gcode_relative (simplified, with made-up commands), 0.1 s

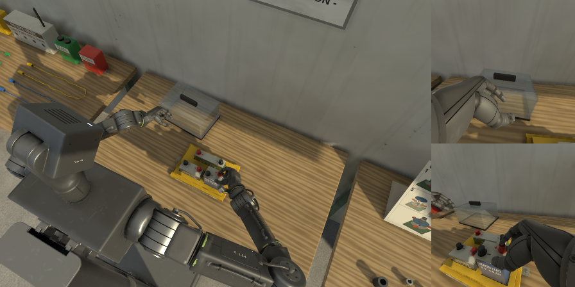R 393 -196 137, 0 72 -70, 100 2 3, 15, tips 13 19 105, 15 58 104, 5 36 62, -9 34 55, -18 33 50. L 509 93 167, 25 -65 -72, -93 -36 0, 16, tips 13 -19 105, 13 -59 106, 5 -37 62, -8 -34 55, -18 -33 50. Base. Camera -30 -397 1187, 45 23 -86, 46 -89 0

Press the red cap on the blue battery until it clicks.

T1 G91 G1 X1.1 Y0.4 Z10.6 A0.0 B0.0 C0.0 S16.7
T1 M100 (index) -1.0 0.3 0.9
T2 G91 G1 X-4.1 Y8.4 Z7.1 A0.0 B0.0 C0.2 S15.9
